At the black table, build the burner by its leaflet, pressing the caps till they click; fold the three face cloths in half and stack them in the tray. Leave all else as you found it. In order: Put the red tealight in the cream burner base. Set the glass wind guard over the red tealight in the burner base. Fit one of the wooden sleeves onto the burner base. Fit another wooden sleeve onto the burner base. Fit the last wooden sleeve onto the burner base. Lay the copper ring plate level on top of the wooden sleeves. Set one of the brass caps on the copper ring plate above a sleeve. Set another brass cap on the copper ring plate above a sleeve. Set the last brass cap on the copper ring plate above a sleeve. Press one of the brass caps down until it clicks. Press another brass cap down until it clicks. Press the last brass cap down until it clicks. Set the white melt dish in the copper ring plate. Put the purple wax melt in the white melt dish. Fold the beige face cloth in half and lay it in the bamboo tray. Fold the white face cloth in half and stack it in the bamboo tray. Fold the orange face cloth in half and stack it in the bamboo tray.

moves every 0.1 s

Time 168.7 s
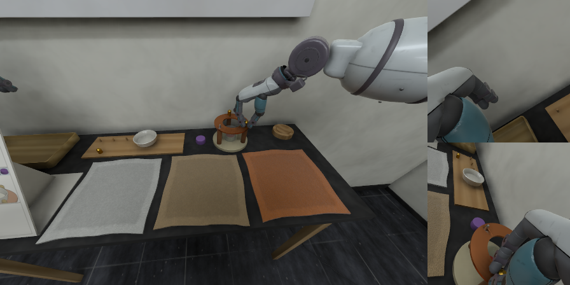C542 R532576361500600500413500550004t522546653i530568654m505573655e649519286 L352539336499600500509500400119t521513652i530370654m506370654e336564231 E495542

hold
Rt500499500i500502500m500501500
Rm500501500
Rt500495500i500506500m500505500
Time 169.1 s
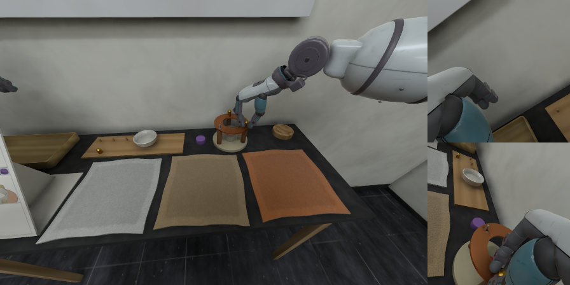C542 R532576361500600500413500550008t522544653i530570654m505574655e649519286 L352539336499600500509500400119t521513652i530370654m506370654e336564231 E495542

Rt500490499i500511500m500509499
Rm500506499
Rt500495500i500505501m500502500
Rt500499501
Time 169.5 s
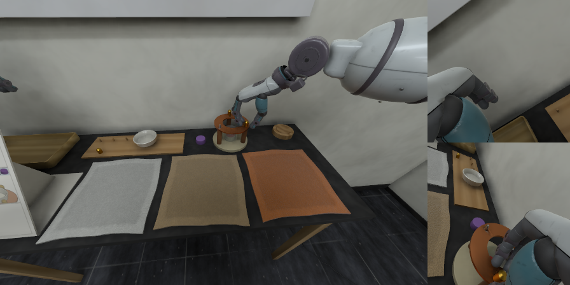C542 R532576361500600500413500550026t522535653i530581655m505581654e649519286 L352539336499600500509500400119t521513652i530370654m506370654e336564231 E495542

hold
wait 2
R500495500
R500488500
R500482500
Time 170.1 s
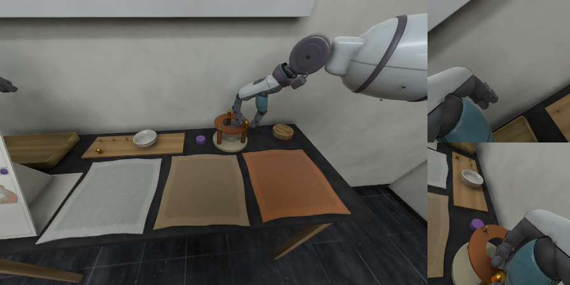C542 R532573361500600500413500550025t522535654i530580655m505581654e649518286 L352539336499600500509500400119t521513652i530370654m506370654e336564231 E495542

R497481499e497491501
R484485498e489486509
R469490497
R458495496
